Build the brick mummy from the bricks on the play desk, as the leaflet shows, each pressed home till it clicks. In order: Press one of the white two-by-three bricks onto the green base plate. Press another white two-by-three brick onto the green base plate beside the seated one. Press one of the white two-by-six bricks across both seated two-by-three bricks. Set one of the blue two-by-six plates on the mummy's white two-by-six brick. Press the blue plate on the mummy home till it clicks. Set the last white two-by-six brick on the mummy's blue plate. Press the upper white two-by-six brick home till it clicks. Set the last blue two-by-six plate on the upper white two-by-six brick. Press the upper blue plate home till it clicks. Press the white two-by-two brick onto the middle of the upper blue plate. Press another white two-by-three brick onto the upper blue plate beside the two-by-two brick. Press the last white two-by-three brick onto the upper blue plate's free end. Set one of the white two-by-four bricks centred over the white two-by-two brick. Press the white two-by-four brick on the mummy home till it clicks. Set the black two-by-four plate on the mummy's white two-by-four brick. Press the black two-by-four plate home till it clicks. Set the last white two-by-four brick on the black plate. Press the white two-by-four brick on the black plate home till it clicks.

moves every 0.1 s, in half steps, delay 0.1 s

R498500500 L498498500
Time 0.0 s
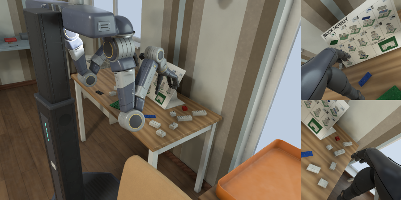C528 R530622509500600500569500572096t515488623i521606624m504606625r487607622l472604602e492631447 L480627606500600500431500428096t515512623i521394624m504394625r487393622l472396602e418633558

hold
Ri501500500r500489501l500498501
R498498498i502500500m501500500r500458494l502476507 L498500498
Ri502500500m502500500r502437467l506446496
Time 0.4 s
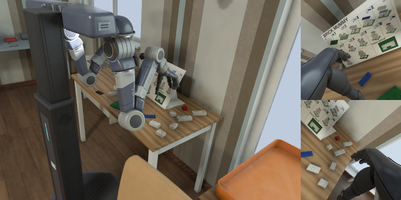C528 R530622509500600500569500572096t515488623i522605624m504606625r487600622l472602603e492631447 L480627606500600500431500428096t515512623i521394624m504394625r487393622l472396602e418632558

Rm502500500r503449447l507439468
Rr502476456l505461455
Rr501496479l501489465
Rl500501483
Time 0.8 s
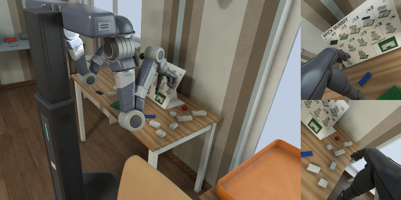C528 R530622509500600500569500572096t515488623i523606624m506606625r490539572l479538570e492631447 L480627606500600500431500428096t515512623i521394624m504394625r487393622l472396602e418633558

Rt500501500i501498501m500499500r500501495
R500486500500508500500t500509501i500488501m500491500r500501496l501500497 L494484502500498500500
R504468502500518500500t500511501i500486501m500488500 L486458503500494500500
R517490515500534500500t500514501i500488500m500488500 L455454511500486500500
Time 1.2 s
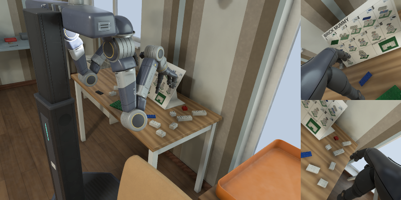C528 R531620509500600500572500569091t515493624i523597626m506601625r490540567l479539560e495630446 L479625606500600500431500427096t515512623i521394624m504394625r487393622l472396602e419632558

R536542528500552500500t500503501i500502500m500499500 L413472521500480500500
R538578530500562500500t500513501i500496500m500494500r500500498l500500499e444528533 L384488529500476500500
R530584526500564498500t500504500i500497500m500496500r500500499e436526534 L372496532500472500500
R521584517500566498500t500501499i500497500e436522536 L370502532500468500500
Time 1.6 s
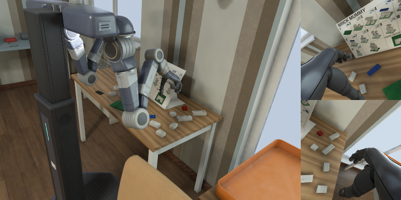C528 R538630515499600500593501536071t515505625i523591626m506593625r490540566l479539559e496631451 L460620611500600500444500417096t515512623i521394624m504394625r487393622l472396602e418632560

R511588511500566498500t500500499i500499500m500497500e436518538 L372506530500468500500
R500588502500566498500t501515499i500492500m500491499r500501498l500500499e442512529 L374508526500466502500
R486586495500566498500t500501500i500501500m500499500r500500501l500500501 L372508522500464502500
R473586486500566500500t500496500i500501500l500500501 L371506514500464500500
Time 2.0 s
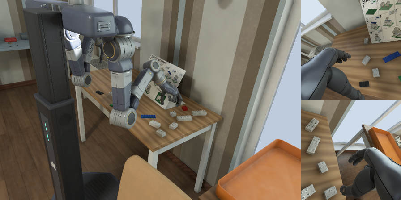C528 R540649517500600500599500487057t516513624i523585626m506585625r490540564l479539559e483635458 L432621618500600500467500406096t515512623i521394624m504394625r487393622l472396602e410634556

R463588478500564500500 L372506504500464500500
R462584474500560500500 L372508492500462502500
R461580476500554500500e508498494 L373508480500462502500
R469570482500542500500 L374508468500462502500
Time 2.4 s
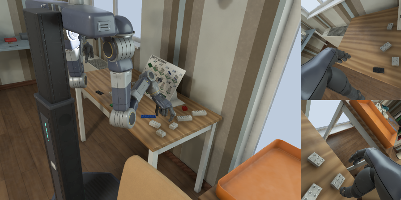C528 R532668513500600500583500444068t515505624i523588626m506589625r490540566l479539560e483635456 L404623618501600500494500400096t515512623i521394624m504394625r487393622l472396602e406635552

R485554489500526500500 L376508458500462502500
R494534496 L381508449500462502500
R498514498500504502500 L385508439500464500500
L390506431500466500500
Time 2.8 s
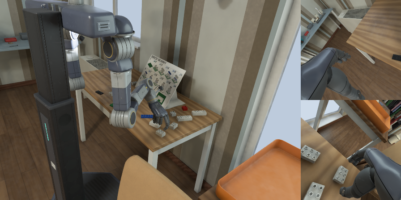C528 R529679511500600500572499431068t515505624i523588626m506589625r490540566l479539560e483635456 L377625608500600500523500403096t515512623i521394624m504394625r487393622l472396602e404636547

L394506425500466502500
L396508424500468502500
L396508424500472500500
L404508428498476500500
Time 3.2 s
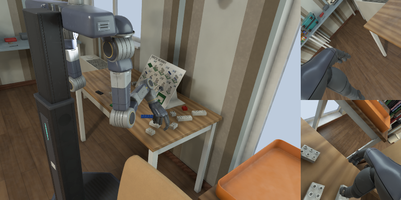C528 R529679511500600499572500431068t515505624i523588626m506589625r490540566l479539560e482635457 L354626592500600501546500411096t515512623i521394624m504394625r487393622l472396602e404636547

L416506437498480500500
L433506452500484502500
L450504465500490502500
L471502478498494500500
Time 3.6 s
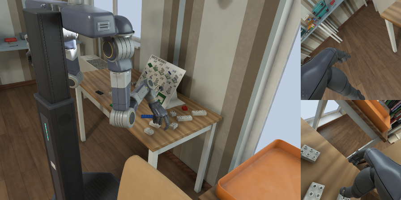C528 R529678511500600499572500431068t515505624i523588626m506589625r490540566l479539560e482635457 L337628580500600501558500418096t515512623i521394624m504394625r487393622l472396602e399635557

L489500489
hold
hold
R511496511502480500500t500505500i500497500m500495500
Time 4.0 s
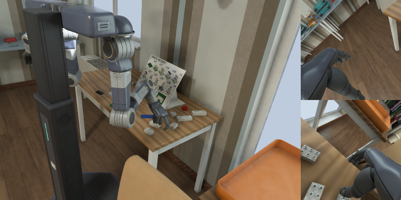C528 R529678511500600499572500431068t515505624i523588626m506589625r490540566l479539560e482635457 L335628578501600500559499420096t515512623i521394624m504394625r487393622l472396602e396634561

R525494524502458500500
R530498530500446500500t500505500i500497500m500495500
R530500530500442498500t500504500i500497500m500496500e540486468
R528500530500440500500i500497500
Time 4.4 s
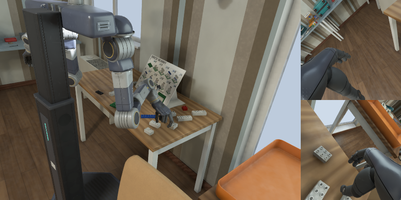C528 R534678516500600499590500456059t515510624i523585626m506583625r490540566l479539560e487634453 L335628578501600500559499419096t515512623i521394624m504394625r487393622l472396602e396634560

R522500527502438500500i500496500 L500500498
R514500529502438500500t500506500i500498500m500497500r500500499l500500499
R504502530500440500500t500501500i500498500m500499500r500501500l501500500
R490502527502440500500r500501500
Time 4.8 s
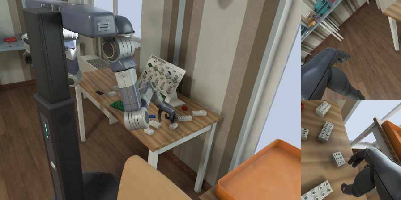C528 R539678523500600499600500502051t515514625i523582626m506580625r490540566l478539559e498629445 L335628578501600500559499419096t515512623i521394624m504394625r487393622l472396602e396634560

R477502521502438500500m500501500r500500501
R467500514500438500500
R463500510500440500500
R459500508502440500500
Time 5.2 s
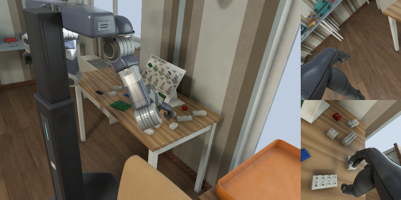C528 R533679527500600499588500547052t515513624i523581626m506581625r490540567l479539560e509620437 L335628578500600500559499419096t515512623i521394624m504394625r487393622l472396602e396634560

R457502507502442500500
R461506508500450500500
R472512506500460502500
R484508503500478502500
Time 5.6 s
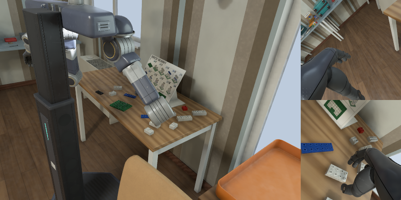C528 R525680529501600500563500578053t515513624i523581626m506581625r490540567l479539560e519611433 L335628578500600500559499419096t515512623i521394624m504394625r487393622l472396602e396634560

hold
R498498500502500500500
hold
hold
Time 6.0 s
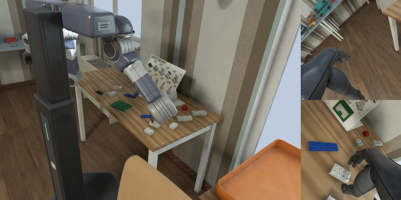C528 R524681529500600500558500582053t515513624i523581626m506581625r490540567l479539560e522608433 L335628578500600500559499419096t515512623i521394624m504394625r487393622l472396602e396634560

R498478500500522500500t500496500i500504500m500504500
R498454500500544500500t500492500i500508500m500508500
R500446498500556500500
R500450498500562500500
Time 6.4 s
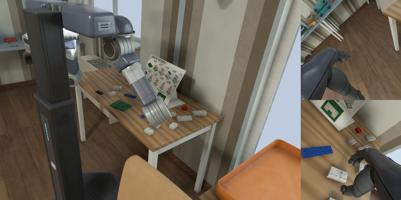C528 R524674530500600500574500568063t515508625i523586626m506586625r490540567l479539560e517613433 L335628578500600500559500419096t515512623i521394624m504394625r487393622l472396602e396634560

R500454500500566500500
R500456500500566498500
R498458500498566498500
R498460498498564500500
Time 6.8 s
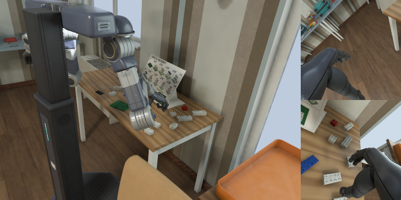C528 R524664530500600501597499525068t515505625i523589626m506588625r490540567l479539560e504626443 L335628578500600500559500419096t515512623i521394624m504394625r487393622l472396602e396634560

R498466498500554500500
R498474498500544500500
R496478496500540500500e359518586
R493478490498544500500e344500601
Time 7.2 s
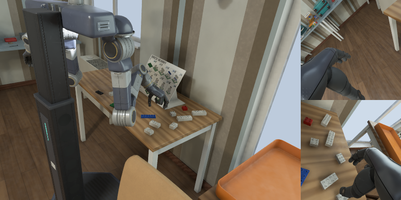C528 R524658530500600501599500487068t515505625i523589626m506588625r490540567l479539560e484635460 L335628578500600500559500419096t515512623i521394624m504394625r487393622l472396602e396634560

R491470483498556500500e359476614
R489484481500564498500e386460603
R485518477500564498500e409454581
R480554469500550498500e430464538
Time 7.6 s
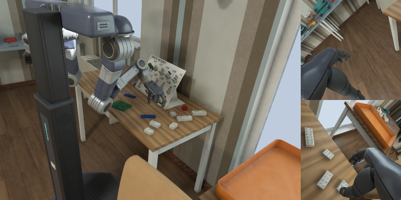C528 R521654526500600500584500446068t515505625i523589626m506589625r490540567l479539560e453631482 L335628578501600500559499419096t515512623i521394624m504394625r487393622l472396602e396634560

R472580458500532500500e457486481
R469586452500516500500e477500447
R473580456e481500443
R480568467
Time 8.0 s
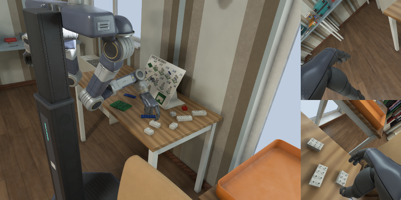C528 R515671518500600500571500430068t515505625i523589626m506589625r490540567l479539560e442627481 L335628578500600500559499419096t515512623i521394624m504394625r487393622l472396602e396634560

R485552477
R491532487
hold
hold
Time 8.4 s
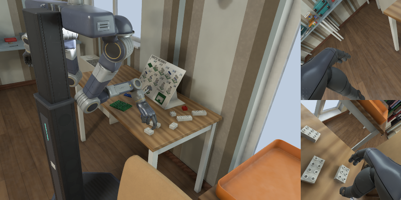C528 R512681514500600500571500430068t515505625i523589626m506589625r490540567l479539560e440626475 L335628578501600500559499419096t515512623i521394624m504394625r487393622l472396602e396634560

hold
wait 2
R502498496
hold
hold
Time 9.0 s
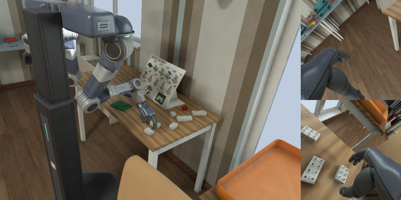C528 R513681514500600500571500430068t515505625i523589626m506589625r490540567l479539560e440626475 L335628578501600500559499419096t515512623i521394624m504394625r487393622l472396602e396634560

R502502498t500501500i500501500m500499500
R504506496t500505500i500497500m500495500
R506510494
R508512494500498500500t500504500m500496500
R508516494i500497500
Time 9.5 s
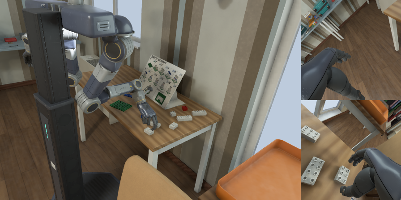C528 R513682513500600500571500430062t515509625i523587626m506585625r490540567l479539560e440627475 L335628578501600500559499419096t515512623i521394624m504394625r487393622l472396602e396634560

R504526496t500502500i500500499m500498500r500500499
R500534498t500510499i500496500m500494499r500500497l500500498
R500528498t500502500i500499500m500499500r500500499l499500500
R500518498t500498500i500498500m500501500
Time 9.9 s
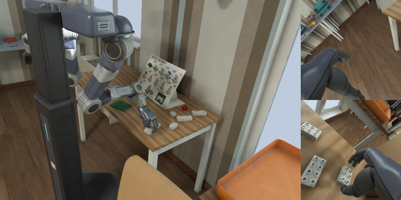C528 R514687513500600500572500430055t515513624i523584625m506581625r490540566l479539559e441627474 L335628578501600500559499419096t515512623i521394624m504394625r487393622l472396602e396634560

Rr500500501l500500501
hold
hold
Rt500505500i500496500m500496500
Rt500513500i500488500m500488500
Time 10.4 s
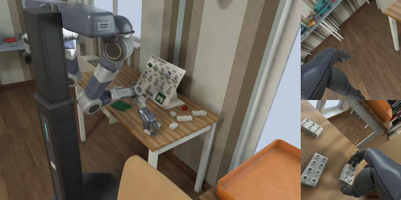C528 R514690513500600500572500430056t515511624i523582625m506582625r490540566l479539560e442627474 L335628578501600500559499419096t515512623i521394624m504394625r487393622l472396602e396634560

Ri500488500m500488500
Rt500503500i500499500m500499500
Rt501511498i500498499m500498498r500500498l500500498
Rt502521495i499494498m500494497r500500497l501500497
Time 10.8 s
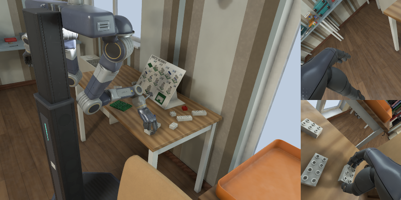C528 R514689513500600500572500430044t515516625i524575626m506575626r490540566l479539560e442627474 L335628578501600500559499419096t515512623i521394624m504394625r487393622l472396602e396634560

Rt502522495i499490498m500490497
Rt501522495i499487498m500487497r500500497l501501497
Ri499486498r500500497
Rl500500498
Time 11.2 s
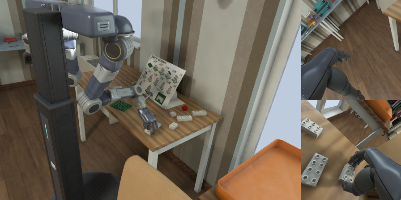C528 R514690513500600500572500430042t516519624i524576625m506576625r490540562l479540556e442627474 L335628578501600500559499419096t515512623i521394624m504394625r487393622l472396602e396634560

Rt501522495r500500497l500500498
hold
Ri499488498r500501497l500501498e511506491
Re521512479
Re528514476
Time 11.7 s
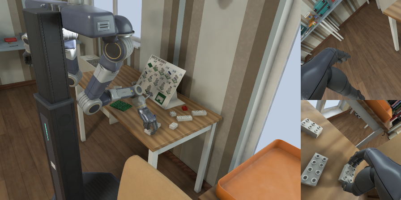C528 R514690513500600500572500430042t515519624i524576625m506576625r491540558l479540553e443628473 L335628578501600500559499419096t515512623i521394624m504394625r487393622l472396602e396634560

R502482498r499501499l500501499
R500456498
R498424498500484500500e495498480
R500400498500462500500r500501499l500501499e492496461
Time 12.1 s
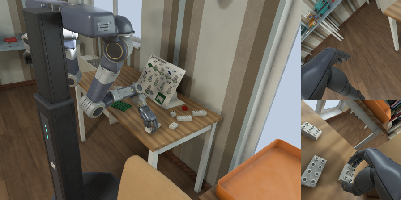C528 R515685513500600500572500430042t515519624i524576625m506576625r490541557l478541552e446630470 L335628578501600500559499419096t515512623i521394624m504394625r487393622l472396602e396634560

R500392502500446500500
R500396508500440500500
R500412528500438500500
R501434552500438500500
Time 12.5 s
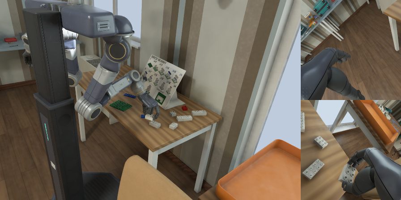C528 R514663514500600500592500460042t515519624i524576625m506576625r490542556l478542551e444628462 L335628578501600500559499419096t515512623i521394624m504394625r487393622l472396602e396634560

R502460572498436500500
R501484582500436500500
R501502586500438500500
R501512586502438500500
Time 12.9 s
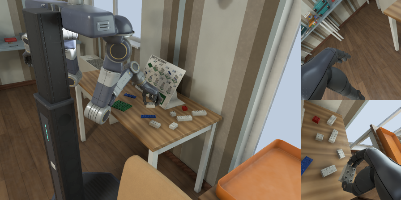C528 R514653528500600500600500507042t515519624i524576625m506576625r490542556l478542551e456633462 L335628578501600500559499419096t515512623i521394624m504394625r487393622l472396602e396634560

R499518586502438500500
R497524588502438500500
R488530591502436500500
R476532597502438500500
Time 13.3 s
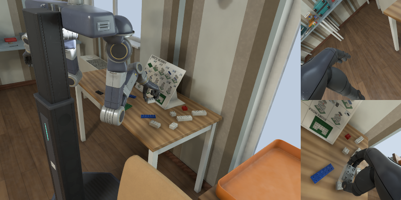C528 R514657547500600499586500552042t515519624i524576625m506576625r490542556l478542551e473636464 L335628578501600500559499419096t515512623i521394624m504394625r487393622l472396602e396634560

R458536596502446500500
R440538593502458502500
R423540583502474502500
R410538571
